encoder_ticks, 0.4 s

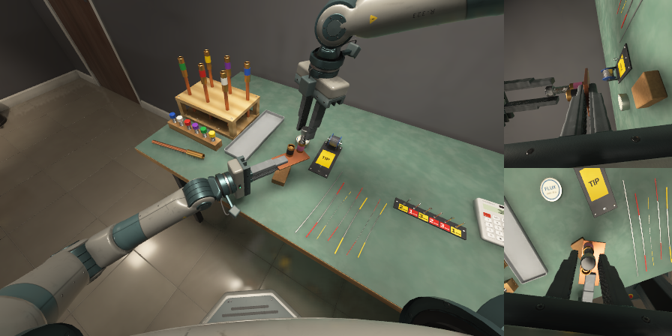R joints 122 35 -122 110 -68 70 132, 562 -183 198, -1 2 -100, -93 -37 0, 34. L joints 29 28 -59 120 -145 18 -83, 519 -120 114, 39 -92 -1, -1 1 -100, 6. Torso joints 640. Camera 131 -5 579, 62 -4 -78, -6 -100 0
3439,2448,661,3297,1279,2847,3549,34,2383,2369,1374,3412,395,2250,1098,6,640

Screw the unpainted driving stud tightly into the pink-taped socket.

3382,2473,744,3301,1235,2906,2908,34,2381,2369,1372,3410,395,2239,1096,0,641
